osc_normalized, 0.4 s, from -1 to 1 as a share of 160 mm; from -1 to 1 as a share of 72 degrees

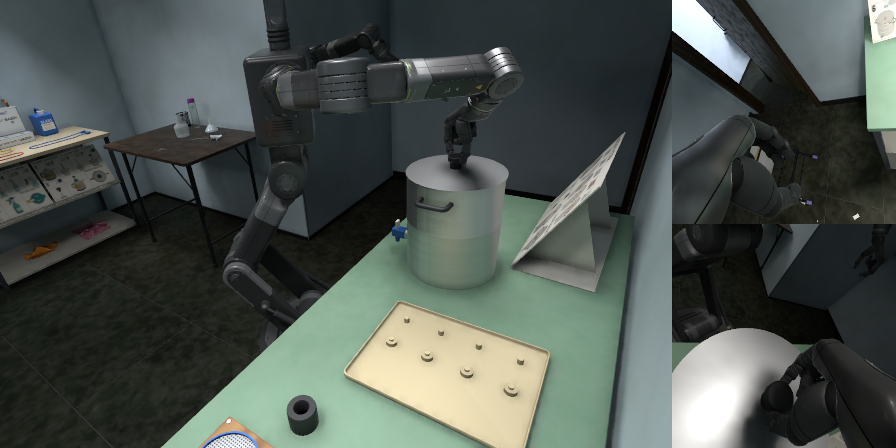R 415 -362 307, -1 -1 -100, -26 97 -1, 19, tips 14 22 124, 15 70 125, 7 43 68, -9 40 61, -21 40 55. L 385 331 340, 0 0 -100, -100 0 0, 26, tips 15 -26 124, 24 -67 125, 6 -67 125, -10 -41 66, -21 -39 60. Base. Camera 143 -1261 641, -3 88 -48, 100 -2 -8

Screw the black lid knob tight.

[-0.004, -0.010, 0.000, -0.002, 0.000, -0.625, 0.92, 0.006, -0.003, -0.001, 0.000, 0.000, 0.000, 0.000, 0.003, -0.018, 0.001, 0.006, -0.016, -0.003, 0.005, -0.014, -0.005, -0.002, 0.002, 0.000, 0.000, 0.000, 0.46, 0.000, 0.000, 0.000, 0.000, 0.000, 0.000, 0.000, 0.000, 0.000, 0.000, 0.000, 0.000, 0.000, 0.000, 0.000, 0.000, 0.000, 0.000]
